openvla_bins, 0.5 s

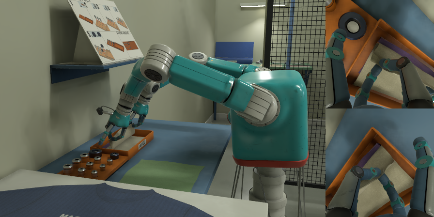R -141 77 1565, -39 85 34, 84 49 -25, 0, tips 0 -7 120, 76 0 122, 0 5 119, -75 0 122. L -205 121 1371, -38 85 35, -80 -50 33, 0, tips 0 8 120, 75 0 122, 0 -4 118, -76 0 122. Base. Camera 488, -1 -98 -22

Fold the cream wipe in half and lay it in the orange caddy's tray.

136 134 127 120 135 113 0 128 128 128 128 128 128 128 128 128 128 128 128 135 134 126 119 139 115 0 128 128 128 128 128 128 128 128 128 128 128 128 128 128 128
